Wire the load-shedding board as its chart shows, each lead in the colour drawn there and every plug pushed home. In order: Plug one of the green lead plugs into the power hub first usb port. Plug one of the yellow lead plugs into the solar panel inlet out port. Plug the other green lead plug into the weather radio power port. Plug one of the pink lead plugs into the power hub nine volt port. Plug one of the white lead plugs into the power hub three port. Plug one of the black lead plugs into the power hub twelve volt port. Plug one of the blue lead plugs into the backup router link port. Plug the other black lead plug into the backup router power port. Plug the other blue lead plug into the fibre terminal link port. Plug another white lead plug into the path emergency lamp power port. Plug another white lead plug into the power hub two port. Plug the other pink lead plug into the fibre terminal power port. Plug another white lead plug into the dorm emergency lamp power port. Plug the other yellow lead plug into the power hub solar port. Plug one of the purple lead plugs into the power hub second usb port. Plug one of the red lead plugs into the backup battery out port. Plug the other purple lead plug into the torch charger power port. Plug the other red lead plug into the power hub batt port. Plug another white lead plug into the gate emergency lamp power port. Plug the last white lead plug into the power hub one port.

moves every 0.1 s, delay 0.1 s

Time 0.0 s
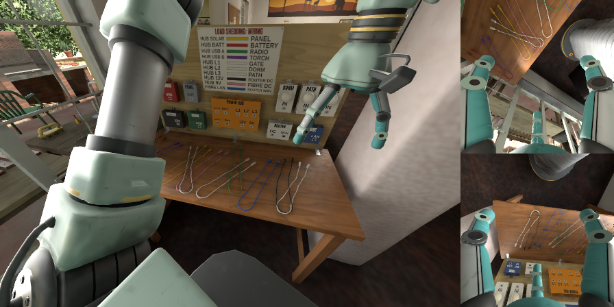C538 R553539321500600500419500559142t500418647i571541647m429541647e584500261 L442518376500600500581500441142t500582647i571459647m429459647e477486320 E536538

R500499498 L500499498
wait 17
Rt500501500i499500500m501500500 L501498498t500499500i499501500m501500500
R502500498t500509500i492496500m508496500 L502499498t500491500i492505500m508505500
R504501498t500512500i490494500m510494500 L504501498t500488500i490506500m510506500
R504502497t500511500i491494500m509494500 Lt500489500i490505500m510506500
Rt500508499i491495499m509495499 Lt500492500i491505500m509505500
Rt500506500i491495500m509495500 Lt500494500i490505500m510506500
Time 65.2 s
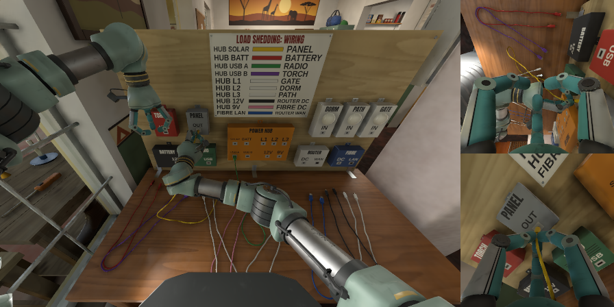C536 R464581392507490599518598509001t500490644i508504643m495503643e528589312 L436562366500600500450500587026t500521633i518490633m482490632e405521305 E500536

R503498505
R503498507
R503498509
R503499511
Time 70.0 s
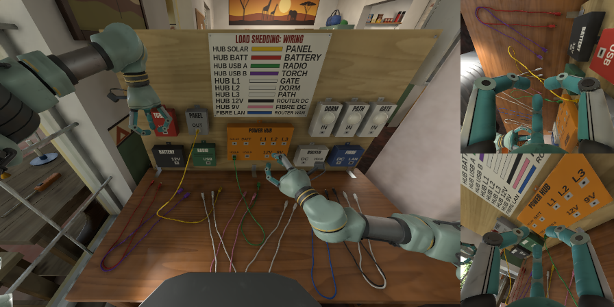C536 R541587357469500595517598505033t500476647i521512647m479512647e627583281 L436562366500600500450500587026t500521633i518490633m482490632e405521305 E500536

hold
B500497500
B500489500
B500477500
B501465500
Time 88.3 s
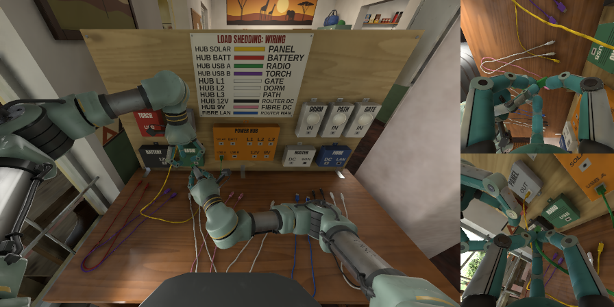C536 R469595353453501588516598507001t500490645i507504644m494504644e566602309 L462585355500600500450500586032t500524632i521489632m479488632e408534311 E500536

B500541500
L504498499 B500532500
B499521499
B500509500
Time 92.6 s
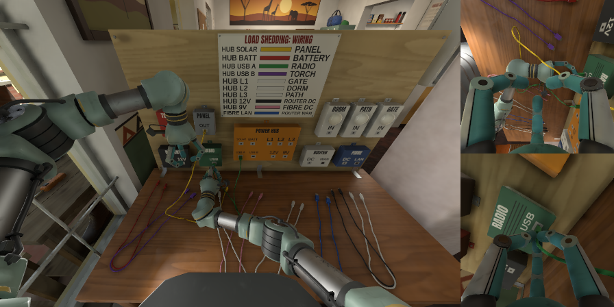C536 R479629393505494600499600506000t500490645i507504644m494503644e535612301 L462585355500600500450500586032t500524632i521489632m479488632e408535312 E500536

R502497509
R502497510
R503497511
hold
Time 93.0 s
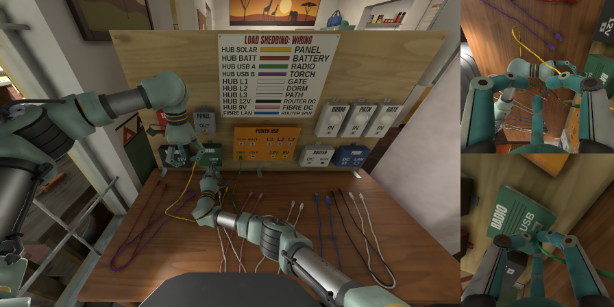C536 R479629395505494600499600506000t500490645i507504644m494503644e534611302 L462584355500600500450500586032t500524632i521489632m479488632e408535312 E500536

hold
R502497504
R502497500
R502498498
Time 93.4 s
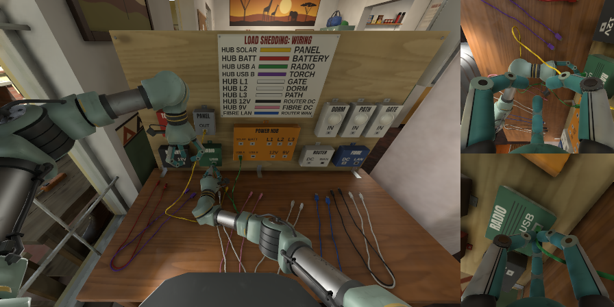C536 R479629395505494600499600506000t500490645i507504644m495503644e534611302 L462584355500600500450500586032t500524632i521489632m479488632e408535312 E500536

R502498496
R502498496
hold
hold
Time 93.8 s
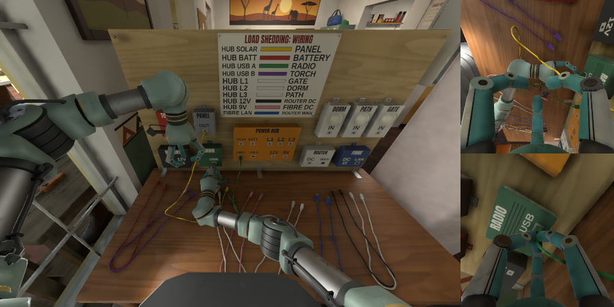C536 R479629394505494600499600506000t500490645i507504644m494503644e535612301 L462585355500600500450500586032t500524632i521489632m479488632e408534311 E500536

hold
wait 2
R501498498t500511494i486492491m513493491
R501498499t500501498i497498497m502499497
Rt500490500i509505501m489506501
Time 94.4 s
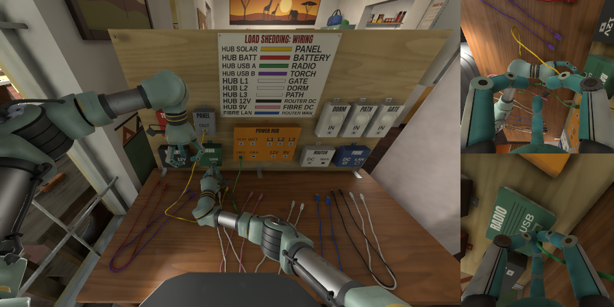C536 R480629394505494600499600506001t500490645i507504644m494503644e535612301 L462585355500600500450500586032t500524632i521489632m479488632e408534311 E500536

R501497498t500487501i513508502m485509502
R500493490t500487502i515509503m485509504
R502488480t500493501i509505502m491505502
R504478468t500498501i503502501m497502501
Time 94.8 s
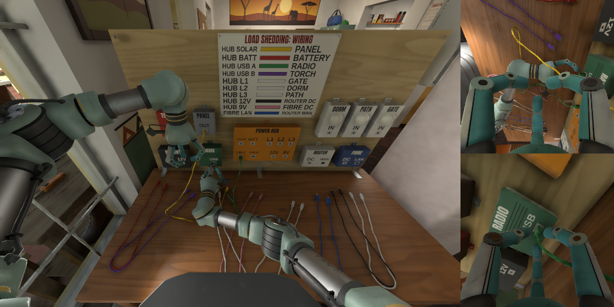C536 R479627391505494600499600506032t500476647i521512647m480512647e537613300 L462585355500600500450500586032t500524632i521489632m479488632e408534311 E500536

R510468461500499499500e532510498
R524463461500497498500e548507501
R539463464500494497500
R551465470500492496500
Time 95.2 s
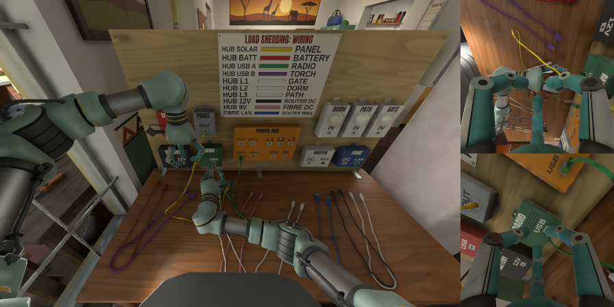C536 R486617379502495600500600505033t500476647i521512647m479512647e552616300 L462585355500600500450500586032t500524632i521489632m479488632e408534311 E500536

R557467474500491495500
R559468476500491495500
R559468477500491494500
R559468477500490494500e579469493
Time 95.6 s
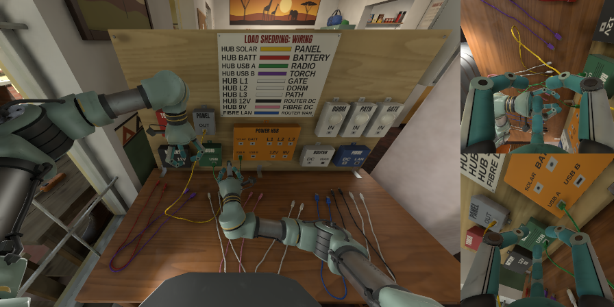C536 R504606370491496599506600504033t500476647i521512647m479512647e579613299 L462584355500600500450500586032t500524632i521489632m479488632e407534311 E500536

R559469477500490495500e579463489
R559469477500490495500e578457484
R558470477500491495500e575454477
R554471478500491495500
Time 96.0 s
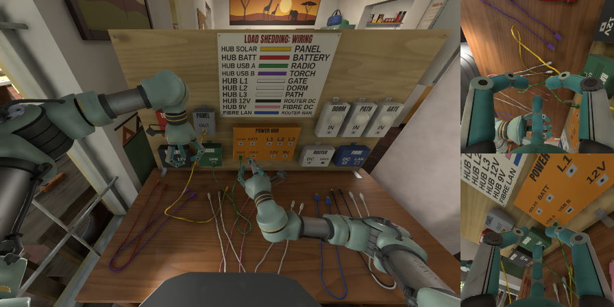C536 R524596363479498598512599505033t500476647i521512647m479512647e606599294 L462584355500600500450500586032t500524632i521489632m479488632e407534311 E500536

R549473480500492495500
R540478483500493496500
R530483487500495497500
R517490492
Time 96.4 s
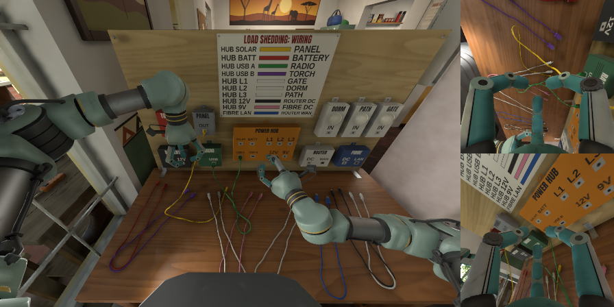C536 R539588357470499595516599506033t500476647i521512647m479512647e624586283 L462584355500600500450500586032t500524632i521489632m479488632e407535312 E500536

hold
hold
hold
hold
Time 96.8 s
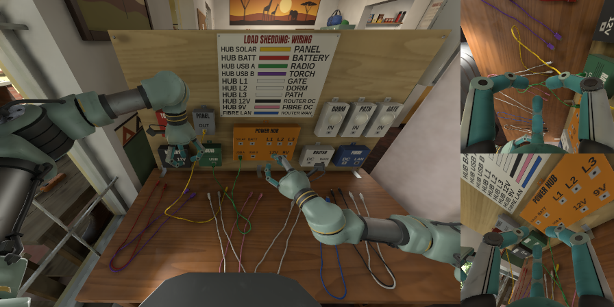C536 R541588356469499595516598506033t500476647i521512647m479512647e626584281 L462585355500600500450500586032t500524632i521489632m479488632e407535311 E500536

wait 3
R498499499
hold
R498499499
hold
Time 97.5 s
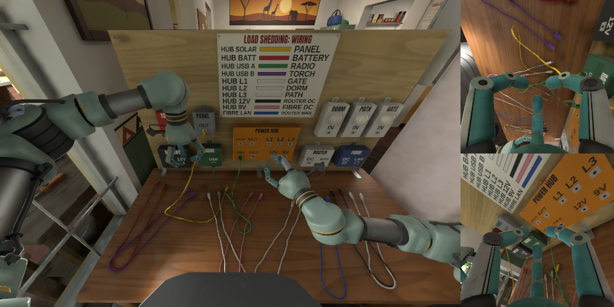C536 R540588356469499595516598506033t500476647i521512647m479512647e626584282 L462585355500600500450500586032t500524632i521489632m479488632e407535311 E500536

hold
hold
B500498500
B500492500
B500482500
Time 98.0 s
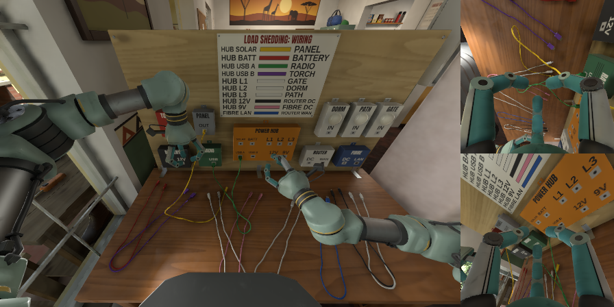C536 R540587356469499595517598506033t500476647i521512647m479512647e627584282 L462585355500600500450500586032t500524632i521489632m479488632e408535311 E500536

B500472500
B501463500
B501454500
B501447500
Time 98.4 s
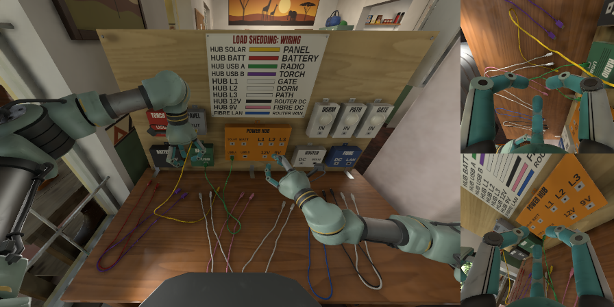C536 R541588357470499595517598506033t500476647i521512647m479512647e627584281 L463585355500600500450500586032t500524632i521489632m479488632e409534312 E500536

B500443500
B500439500
B501436500
B501436500
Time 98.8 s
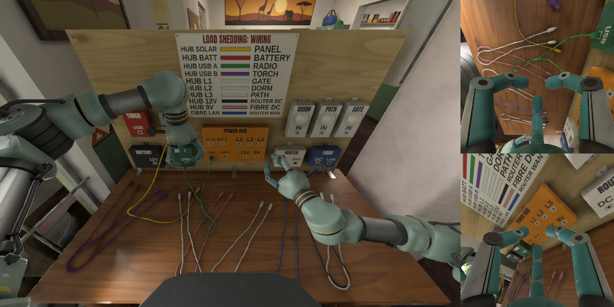C536 R540588356469499595516598506033t500476647i521512647m479512647e623584282 L462585355500600500450500586032t500524632i521489632m479488632e404535311 E500536

B501438499
B501440499
B501444500
B500450500
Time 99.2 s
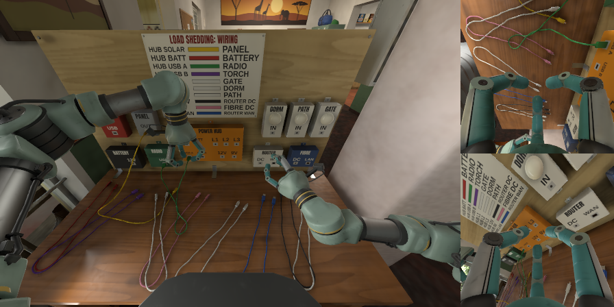C536 R540588356469499595516599506033t500476647i521512647m479512647e625584282 L461585355499600500450500586032t500524632i521489632m479488632e406535311 E500536

B500458500
B500466500
B501475500
B501485500
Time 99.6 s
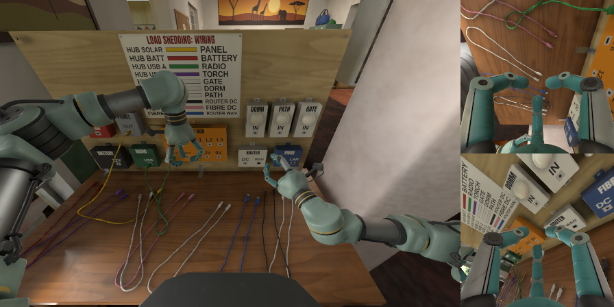C536 R539588357469499595516599506033t500476647i521512647m479512647e624584282 L461584355499600500450500586032t500524632i521489632m479488632e405535311 E500536

hold
hold
hold
hold
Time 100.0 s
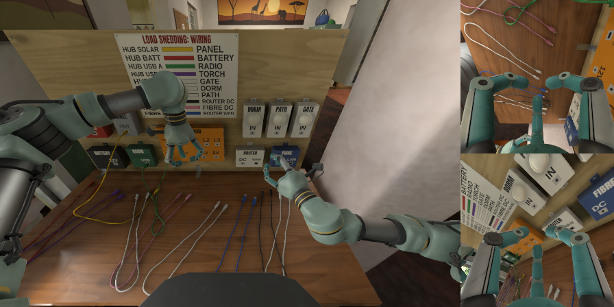C536 R540587356469499595517598506033t500476647i521512647m479512647e626584282 L461585355500600500450500586032t500524632i521489632m479488632e407535311 E500536

hold
hold
hold
hold
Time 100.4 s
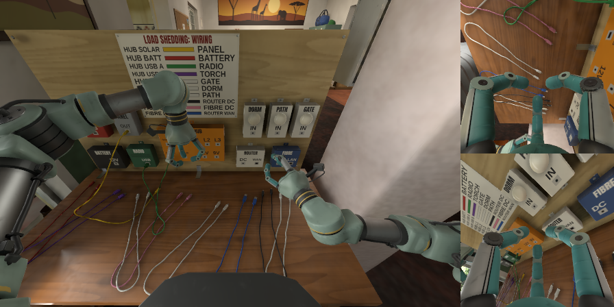C536 R540588357470499595516598506033t500476647i521512647m479512647e625584282 L462584355499600500450500586032t500524632i521489632m479488632e407535311 E500536

hold
R490498506 L497507501500503500500t500499500i499500500m501500500
R482498513 L495517504500507500500
R468498523 L493531509500513500500
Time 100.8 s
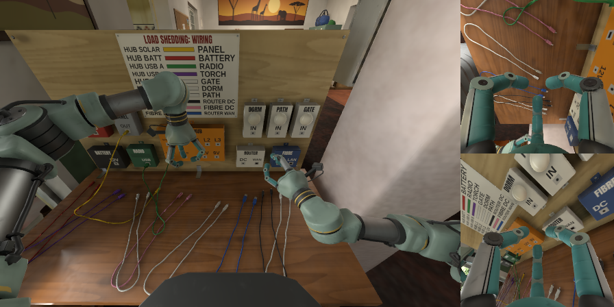C536 R538588359469499595516598506033t500476647i521512647m479512647e623585284 L461587356499600500452500588031t500523632i520488632m480488632e407537312 E500536

R457498527 L490540513500516500500
R445498521 L488549515500520500500
R440498509 L487553516501521499500
R442498490499499500500e448519531 L488555516501522499500
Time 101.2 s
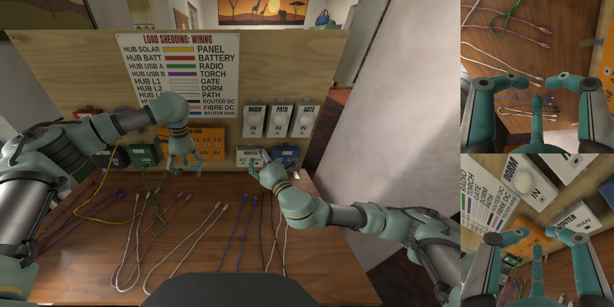C536 R521587366469499595516598506033t500476647i521512647m479512647e608590297 L458603361500600499473500596030t500523632i520489632m480488632e406551313 E500536

R450498477e453520522 L489556515501521499500
R461498473e462518514 L490556513501519500500
R473498477 L492556511501516500500
R485498486 L494554507501512500500
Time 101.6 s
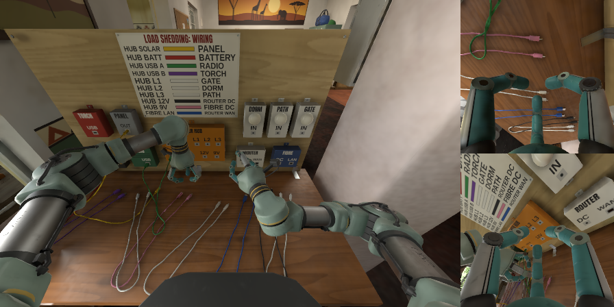C536 R508587360469500595516599505033t500476647i521512647m479512647e597595302 L455620366500600500493500600030t500523632i520489632m480488632e407563314 E500536

R493499492 L497549504
L499539501
L500528500
L500516499
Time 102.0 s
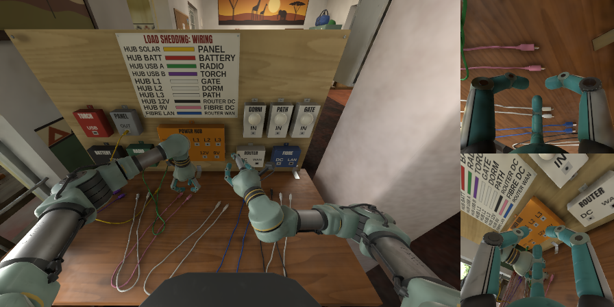C536 R505587357469500595516599505033t500476647i521512647m479512647e592598303 L453637368500600500501500600030t500523632i520489632m480488632e409577312 E500536

hold
hold
L501499498500500500500
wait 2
L500498499
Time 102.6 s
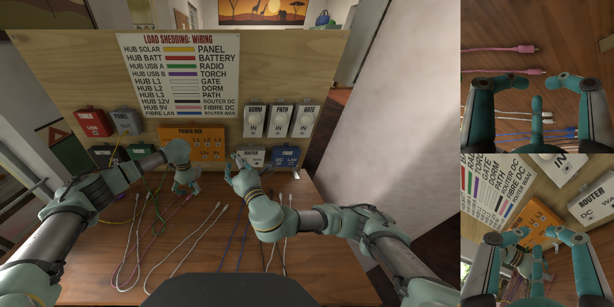C536 R505587357469500595516599505033t500476647i521512647m479512647e592598303 L453640367500600500501500600030t500523632i520489632m480488632e409579312 E500536

hold
R501498499
hold
hold
R501499499
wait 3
L497509500
L494519502
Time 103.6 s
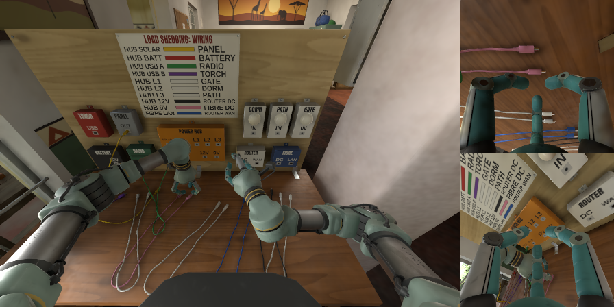C536 R505587357469500595516599505033t500476647i521512647m479512647e593598303 L453640368500600500501500600030t500523632i520489632m480488632e409579312 E500536

L493527503
L494528502
L496523501
L498517499
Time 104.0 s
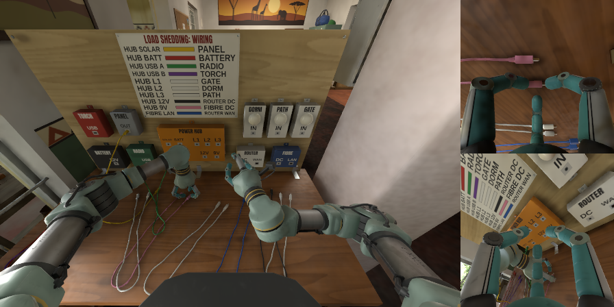C536 R505587357469500595516599505033t500476647i521512647m479512647e593598303 L451649369500600500501500600030t500523632i520489632m480488632e411583311 E500536

L500509499
hold
L501500499500500501500
Lt500497501i497502501m503502501
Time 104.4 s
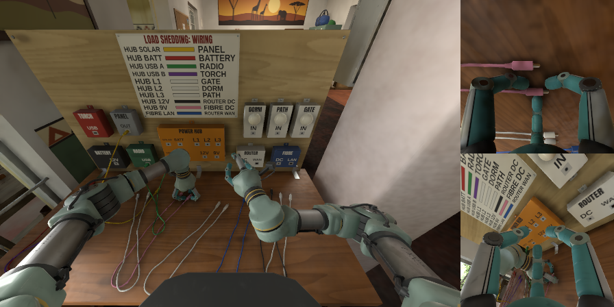C536 R505587357469500595516599505033t500476647i521512647m479512647e593598303 L451652369500600500501500600030t500523632i520488632m480488632e411586311 E500536

Lt500496501
L500500498i496502501m504502501
Lt500496500i496502500m504503500
Li496503500m504503500
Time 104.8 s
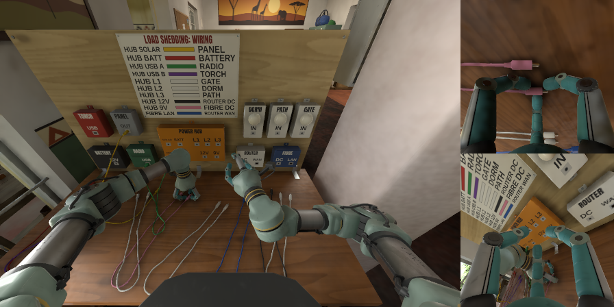C536 R505587357469500595516599505033t500476647i521512647m479512647e593598303 L451652369500600500501500600022t500519633i517490633m483490633e412586311 E500536

Lt500496500i496503500m504503500
Lt500497500i496502500m504502500
Lt500496500i501499500m500499500
Lt500500499i498501498m503501498
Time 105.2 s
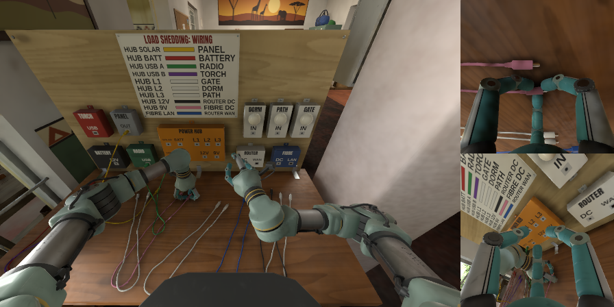C536 R505587357469500595516599505033t500476647i521512647m479512647e593598303 L451652369500600500501500600015t500515633i513493633m486493633e412586311 E500536

Lt500498497i494503496m506503496
Lt500496496i491505494m509506494
hold
Lt500496498i494502497
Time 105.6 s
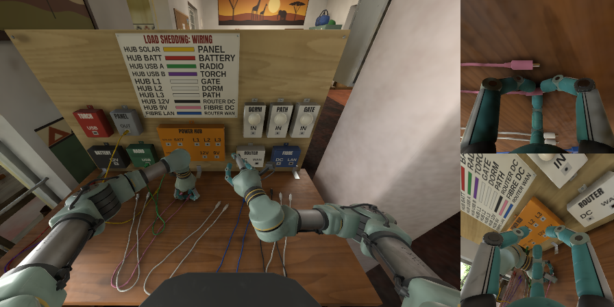C536 R505587357469500595516599505033t500476647i521512647m479512647e593598303 L451652369500600500501500600011t500514631i511496630m487493631e412586311 E500536

Li495500498
hold
hold
L500494499i495499498
L500488499
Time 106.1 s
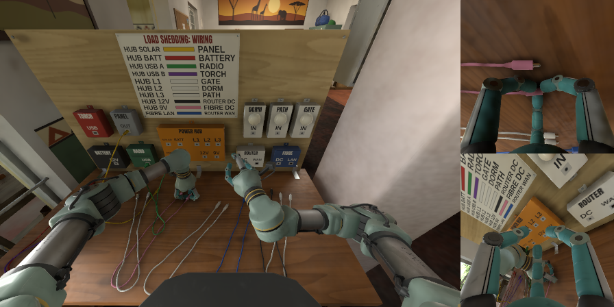C536 R505587357469500595516599505033t500476647i521512647m479512647e593598303 L451652369500600500501500600011t500514631i511496630m487493631e412586311 E500536

L500479497501498500500
L500472494501495500500
L501461491500491500500
R499498497 L501452488500487500500m508506494
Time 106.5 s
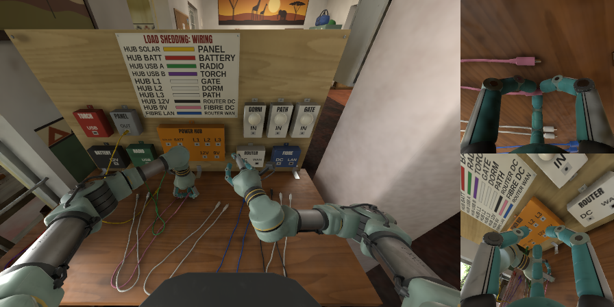C536 R505587357469500595516599505033t500476647i521512647m479512647e593598303 L451647368500600500499500600011t500514631i510495630m487493632e410583311 E500536

R492498494500499500500 L503444486500484500500
R483497489500498500500 L504441485500480500500
R471496482500496500500 L509440486500476500500
R462495476500495500500 L513440487500473500500
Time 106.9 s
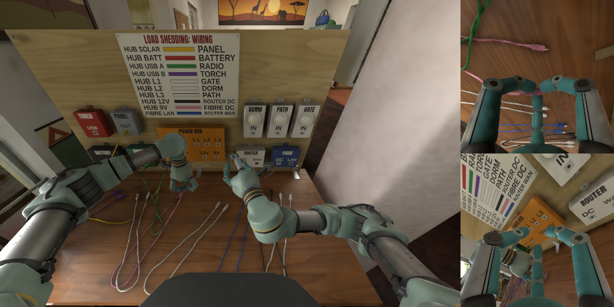C536 R502587355467500594516599505033t500476647i521512647m479512647e588600304 L452627364499600501478499598011t500514631i510495630m487493632e404568311 E500536

R454495472501494500500 L519443488500470500500
R450497471501494500500 L522446488500468500500i495498498m509507494
R451504475500494500500 L523451490500469500500
R457511481e461510503 L521457491500471500500
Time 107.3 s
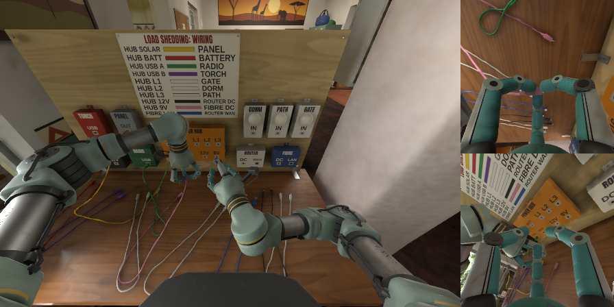C536 R486586346461500592516598507033t500476647i521512647m479512647e573605306 L458608360499600501445498584011t500514631i510495630m487493632e406552313 E500536

R467516489500497500500e473507501 L517466493500477500500
R478516494e484504500 L514475494500483500500
R488511498e493502499 L508485496500490500500
L504492498
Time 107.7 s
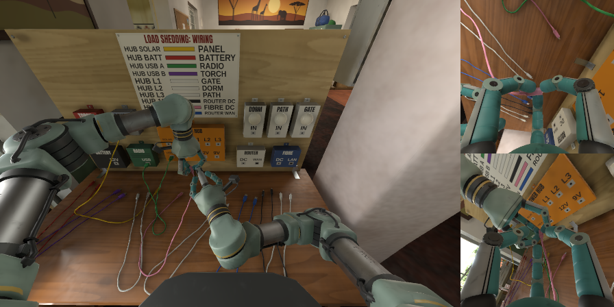C536 R475591343458500591516598507033t500476647i521512647m479512647e565608306 L464597358499600501425498567011t500514631i510495630m487493632e409543314 E500536

hold
Li495498499m509507493
hold
hold
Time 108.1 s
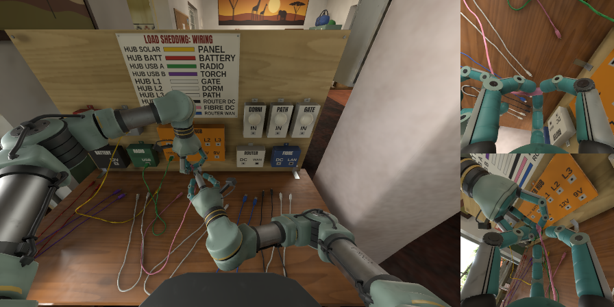C536 R474592343458500591516598507033t500476647i521512647m479512647e565608306 L464596358499600501424498565011t500514631i510495631m487493632e409542314 E500536

hold
R498503504502498500500t500506500i495497500m504497500
R494507510504496501500
R491508515504496502500t500506500i495497500m504497500
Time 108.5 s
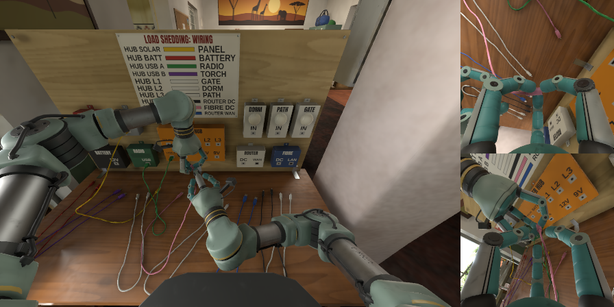C536 R473593343457499590516598508031t500477647i520512647m480512647e565608306 L464596358499600501424498565011t500514631i510495631m487493632e409542314 E500536

R490507516503496502500t500502499i498499499m502499499
R491503515t500506497i493496496m507496497
R493501513t500501500i499499500m502499500 Li496498498m510507492
R496499508
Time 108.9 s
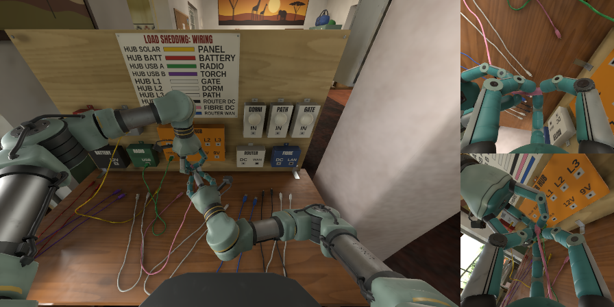C536 R470595349453495588513598513019t500483646i515509646m484509646e566604308 L464597358499600501424498565011t500514631i510495631m487493632e409542314 E500536

R498498503501500500500
R500498500t500499500
Rt500505500i496498500m503498500
Ri495497500m504498500
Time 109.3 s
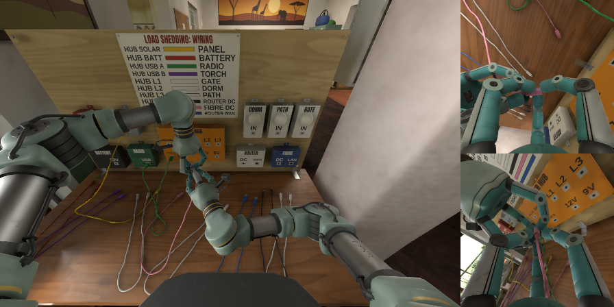C536 R469595351453494588513598513018t500483647i515508647m485508646e565603309 L464596358499600501424498565011t500514631i510495631m487494632e409542314 E500536

Rm504498500
Rt500502499i496498498m503498499
Rt500507497i491495495m509495496
R500498501t500501500i499500500m501499500
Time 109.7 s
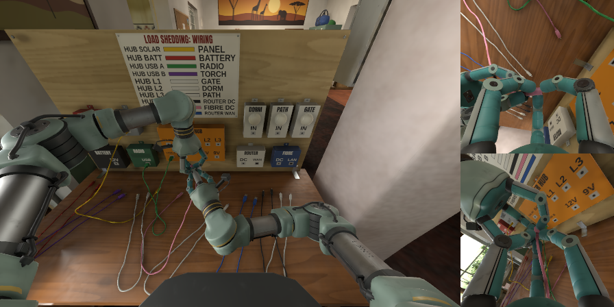C536 R469595351453494588513598513007t500489646i509505646m489506646e565603309 L464596358499600501424498565011t500514631i510495631m487494632e409542314 E500536

R499498503i502501501m502499501
R498498503t500504498i495497498m505497498
Rt500511494i487493492m513493492
Ri486492492m513493491 Li497498499
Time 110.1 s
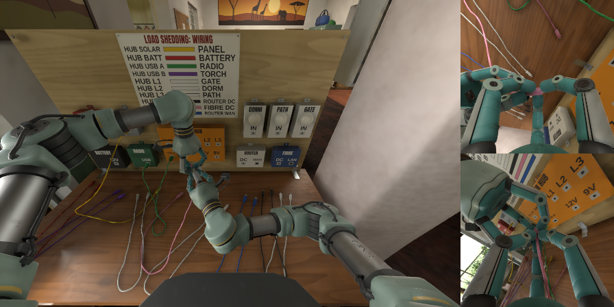C536 R468595352453494588513598513003t500490646i508505646m492505646e565603309 L464596358499600501424498565011t500514631i510495631m487494631e409542314 E500536

hold
Rt500510495
Rt500512494i486492491m514492491
Rt500513493i484491489m516491489
Rt500514492i482489488m517490488
Rt500514492
hold
Lt500498499i498499500m505504496
Lt500499500i499500500m501500500
